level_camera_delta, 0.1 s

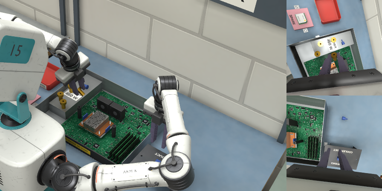R 137 1165 1077, 0 100 0, 83 0 -56, 34. L -171 1159 1326, 10 95 30, 66 -29 70, 23. Base. Camera 1265, 5 66 75, 100 -7 0

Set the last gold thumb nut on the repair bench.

R500500500500500500500 L493503502513502516477 B500500500
